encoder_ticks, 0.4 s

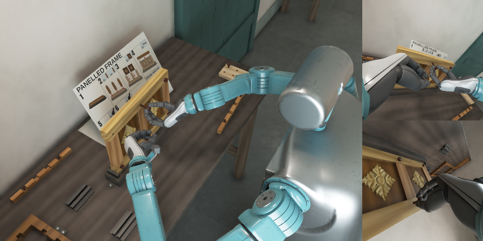R joints 72 16 -65 107 20 -64 -71, 602 41 244, 100 5 -5, -7 80 -60, 5, tips 15 37 124, 24 56 125, 6 58 124. L joints 52 59 -39 115 85 -35 65, 529 142 254, 0 -93 -38, -100 -1 4, 4, tips 16 -37 125, 21 -56 125, 4 -57 125. Torso joints 261. Base. Camera 25 758 1239, 35 -55 -76, -85 -53 0
2867,2228,1307,3265,2280,1320,1239,5,15,37,124,24,56,125,6,58,124,2637,2724,1605,3360,3017,1645,2789,4,16,-37,125,21,-56,125,4,-57,125,261,0,0,2048

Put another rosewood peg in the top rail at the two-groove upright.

2867,2228,1307,3267,2279,1317,1240,8,15,35,124,24,58,125,6,60,125,2637,2724,1605,3360,3017,1645,2789,5,16,-37,125,21,-56,126,4,-57,125,261,0,0,2048
